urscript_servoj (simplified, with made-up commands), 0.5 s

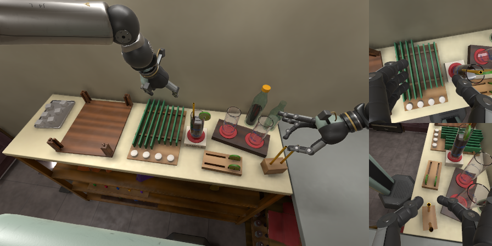R joints 91 70 -103 94 -61 43 108, 489 -296 217, -7 71 -70, 98 17 8, 23, tips 0 -22 145, 23 101 131, 0 19 146, -23 98 133. L joints 112 38 -114 107 -60 -7 -127, 620 157 268, 41 -11 -90, -26 -97 0, 78, tips 0 48 145, 23 -47 147, 0 -47 147, -23 -46 146. Torso joints 863. Base. Head 8 52. Camera 130 9 722, 61 9 -79, 14 -99 0
right: servoj([1.5878, 1.2258, -1.7943, 1.6354, -1.0605, 0.7436, 1.8862])
right: rq_move(208)
right: set_thumb([0.000, -0.022, 0.145])
right: set_index([0.023, 0.101, 0.131])
right: set_middle([0.000, 0.019, 0.146])
right: set_ring([-0.023, 0.098, 0.133])
left: servoj([1.9498, 0.6670, -1.9842, 1.8644, -1.0480, -0.1202, -2.2237])
left: rq_move(98)
left: set_thumb([0.000, 0.048, 0.145])
left: set_index([0.023, -0.047, 0.147])
left: set_middle([0.000, -0.047, 0.147])
left: set_ring([-0.023, -0.046, 0.146])
set_torso([0.863])
set_base([0.000, 0.000, 0.0000])
set_head([0.1396, 0.9081])

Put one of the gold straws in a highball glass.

right: servoj([1.5306, 1.2221, -1.8042, 1.6078, -1.0115, 0.7425, 1.8508])
right: rq_move(207)
right: set_index([0.023, 0.103, 0.129])
right: set_middle([0.000, 0.020, 0.146])
right: set_ring([-0.023, 0.103, 0.129])
left: servoj([1.9494, 0.6662, -1.9843, 1.8637, -1.0481, -0.1202, -2.2238])
left: rq_move(97)
left: set_index([0.023, -0.046, 0.147])
set_base([0.000, 0.000, 0.0003])
set_head([0.1425, 0.9068])
